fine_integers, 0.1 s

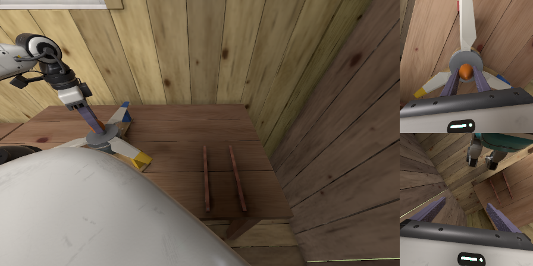R 404 -175 408, 0 0 -100, 0 100 0, 128. L 200 592 134, 0 0 -100, 26 97 0, 41. Base. Head 37 45. Camera 135 49 479, 56 43 -71, 60 -80 0
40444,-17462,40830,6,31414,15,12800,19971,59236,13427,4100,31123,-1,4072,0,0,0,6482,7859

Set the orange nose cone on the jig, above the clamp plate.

40443,-17473,40829,6,31414,14,12800,19994,59230,13046,4099,31110,11,144,-10,0,0,6480,7857
